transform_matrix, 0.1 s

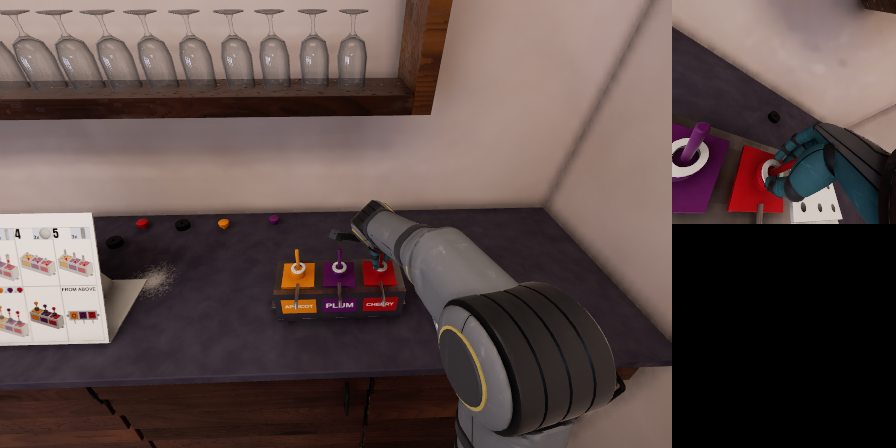R 522 36 151, 0 1 -100, 87 -50 0, 22, tips 12 22 104, 18 57 106, 3 57 105. Base. Camera 25 156 662, 78 -3 -63, -4 -100 0
matrix: 0.500 0.866 0.002 0.522 0.866 -0.500 0.013 0.036 0.012 -0.005 -1.000 0.151; gripper: 0.022; thumb: 0.012 0.022 0.104; index: 0.018 0.057 0.106; middle: 0.003 0.057 0.105
base: 0.000 0.000 0.000

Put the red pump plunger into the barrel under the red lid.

matrix: 0.500 0.866 0.002 0.522 0.866 -0.500 0.013 0.036 0.012 -0.005 -1.000 0.168; gripper: 0.038; thumb: 0.012 0.013 0.105; index: 0.018 0.065 0.106; middle: 0.004 0.066 0.106
